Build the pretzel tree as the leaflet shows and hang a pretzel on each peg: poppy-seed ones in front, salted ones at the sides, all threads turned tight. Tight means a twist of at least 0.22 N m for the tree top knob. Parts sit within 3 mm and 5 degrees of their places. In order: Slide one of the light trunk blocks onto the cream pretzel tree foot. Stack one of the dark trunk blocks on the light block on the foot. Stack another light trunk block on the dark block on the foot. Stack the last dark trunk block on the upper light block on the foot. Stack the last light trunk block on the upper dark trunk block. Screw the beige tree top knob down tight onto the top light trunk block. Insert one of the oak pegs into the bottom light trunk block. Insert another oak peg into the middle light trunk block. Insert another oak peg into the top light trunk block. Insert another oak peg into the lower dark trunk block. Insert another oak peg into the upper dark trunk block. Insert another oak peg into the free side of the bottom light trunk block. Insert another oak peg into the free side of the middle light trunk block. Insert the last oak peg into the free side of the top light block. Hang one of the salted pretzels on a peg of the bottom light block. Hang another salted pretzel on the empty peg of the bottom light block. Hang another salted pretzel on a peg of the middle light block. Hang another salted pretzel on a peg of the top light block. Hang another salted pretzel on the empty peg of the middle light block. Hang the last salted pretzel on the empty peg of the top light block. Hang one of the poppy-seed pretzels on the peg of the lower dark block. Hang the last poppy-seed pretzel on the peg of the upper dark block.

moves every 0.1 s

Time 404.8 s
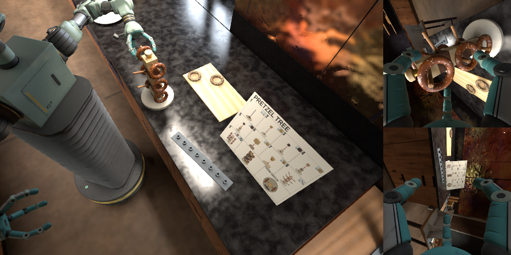C561 R382682276580530552550419470112t500436647i556532647m444531647e269667269 L439684459535558426447577536113t500565646i556469647m444468647e358674530

Li500499499
Lm501500500
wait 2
L497497504
L495495508
L492493514
L490492518
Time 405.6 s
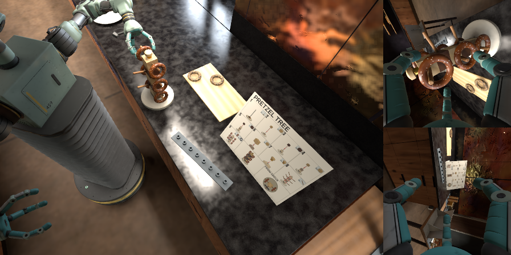C561 R382682276580530552550419470112t500436647i556532647m444531647e269667269 L437683461535558426447577536112t500564646i556468646m445468647e357674530

L490491521501501499500
L492491523502502497500
L499493523504505495500e498499500
L506497522507507493500e505496501
L517502518511511489500e515490503
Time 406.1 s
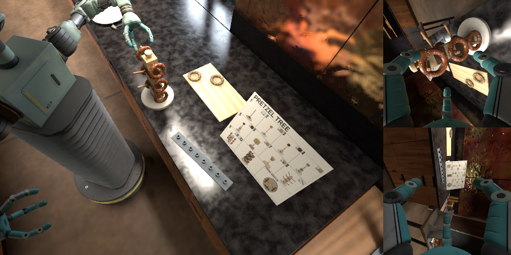C561 R381682276580530552550419470112t500436647i556532647m444531647e269667269 L436680472534560427453578542112t500564646i556468646m445468647e354674529

L525506515514514486500e523487503
L533510512516517484500
L537511509518518482500
L540512506519519481500
L541512503519519480500
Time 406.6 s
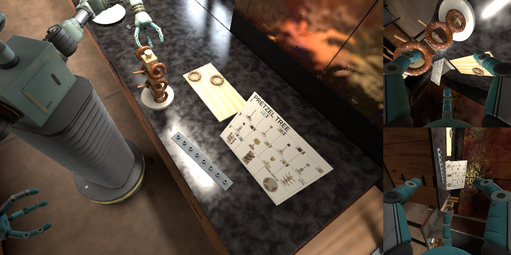C561 R382682276580530552550419470112t500436647i556532647m444531647e269667269 L450685477532569435487571569112t500564646i556468646m445468647e366667531

L541511500519520481500
L541511498519519481500
L541510497519519481500
L542510496519519480500
L542510496519519480500
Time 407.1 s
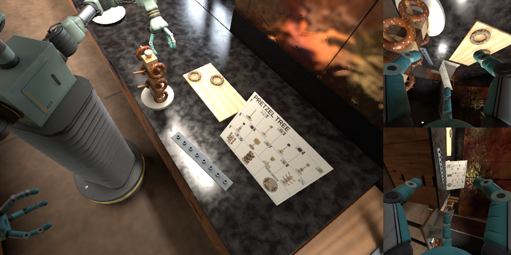C561 R382682276580531552550419470112t500436647i556532647m444531647e269667269 L470691477535577447530545584112t500564646i556468646m445468647e383658528

L541510495519519480500
L541510495519519480500
L541510495519519480500
L541510496519520481500
L541511496519519481500
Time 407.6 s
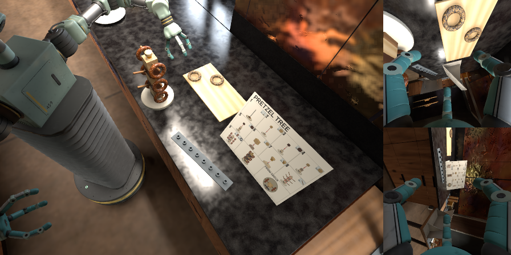C561 R382682276580530552550419470112t500436647i556532647m444531647e269667270 L490697475544579458564505576112t500564646i556468646m445468647e398653523

L541511496518519480500e527493485
L540512496518519480500e525492485
L539513496518519480500e527497484
L538515496519519480500e527501483
L537519496519519480500
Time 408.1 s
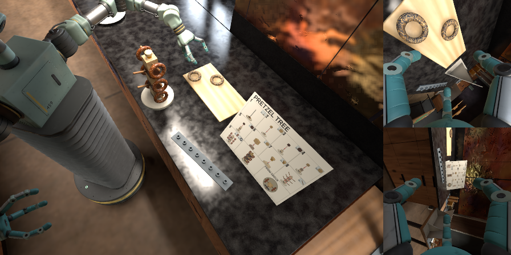C561 R382682276580530552550419470112t500436647i556532647m444531647e269668270 L510703474556575465579463548112t500564646i556468646m445468647e410651516

L536521497519519480500
L534524498519519481500
L533526498518519481500
L533527498518519481500
L532526498518519481500
